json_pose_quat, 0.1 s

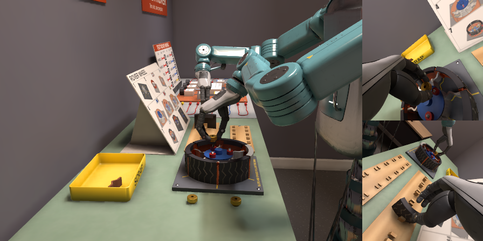R 494 -358 93, 0 0 -100, 1 100 0, 24, tips 15 27 125, 24 66 125, 7 66 125. L 449 28 95, 0 0 -100, -95 -30 0, 16, tips 15 -32 124, 24 -63 125, 6 -64 124. Base. Camera 421 888 387, 13 -95 -27, -99 -13 -2
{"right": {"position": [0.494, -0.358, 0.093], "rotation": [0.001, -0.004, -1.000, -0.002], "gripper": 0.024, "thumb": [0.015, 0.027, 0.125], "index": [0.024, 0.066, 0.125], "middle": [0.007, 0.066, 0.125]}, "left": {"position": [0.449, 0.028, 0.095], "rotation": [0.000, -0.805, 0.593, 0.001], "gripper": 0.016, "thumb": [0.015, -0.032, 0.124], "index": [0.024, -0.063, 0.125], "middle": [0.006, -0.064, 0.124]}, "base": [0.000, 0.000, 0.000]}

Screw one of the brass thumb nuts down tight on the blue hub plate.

{"right": {"thumb": [0.015, 0.028, 0.125], "index": [0.023, 0.067, 0.125]}, "left": {"position": [0.448, 0.025, 0.091], "rotation": [0.000, -0.814, 0.581, 0.001], "gripper": 0.002, "thumb": [0.017, -0.049, 0.118], "index": [0.023, -0.055, 0.122], "middle": [0.006, -0.055, 0.121]}}
